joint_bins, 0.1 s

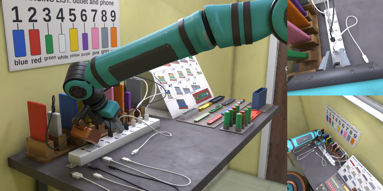R joints -27 10 102 -37 82 -64, 688 174 54, 11 -61 -79, -98 -19 1, 29. Base. Camera -55 753 384, 71 -67 -23, -69 -73 -1

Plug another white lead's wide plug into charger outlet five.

127 128 128 128 129 128 67 128 128 128
